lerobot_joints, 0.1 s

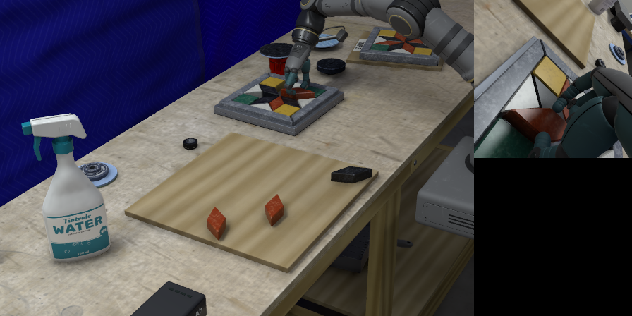R joints -11 48 -38 67 64 90 -115, 549 12 40, -3 2 -100, 9 100 1, 17, tips 14 18 91, 14 58 92, 5 38 53. Torso joints 510. Base. Camera -273 1466 802, 50 -72 -49, -83 -55 -4
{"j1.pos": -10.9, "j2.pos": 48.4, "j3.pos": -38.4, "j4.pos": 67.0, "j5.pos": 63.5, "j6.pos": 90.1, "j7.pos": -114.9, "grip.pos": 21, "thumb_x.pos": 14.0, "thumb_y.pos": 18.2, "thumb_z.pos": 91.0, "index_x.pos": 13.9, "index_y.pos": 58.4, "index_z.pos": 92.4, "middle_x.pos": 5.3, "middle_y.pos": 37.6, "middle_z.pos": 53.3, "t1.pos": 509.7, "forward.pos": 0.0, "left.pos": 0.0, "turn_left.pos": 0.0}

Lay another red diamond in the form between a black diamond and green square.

{"j1.pos": -10.6, "j2.pos": 49.5, "j3.pos": -37.8, "j4.pos": 66.4, "j5.pos": 63.1, "j6.pos": 90.6, "j7.pos": -116.7, "grip.pos": 3, "thumb_x.pos": 13.9, "thumb_y.pos": 24.9, "thumb_z.pos": 88.2, "index_x.pos": 15.2, "index_y.pos": 49.8, "index_z.pos": 88.8, "middle_x.pos": 5.3, "middle_y.pos": 37.6, "middle_z.pos": 53.2, "t1.pos": 509.7, "forward.pos": 0.0, "left.pos": -0.1, "turn_left.pos": 0.0}
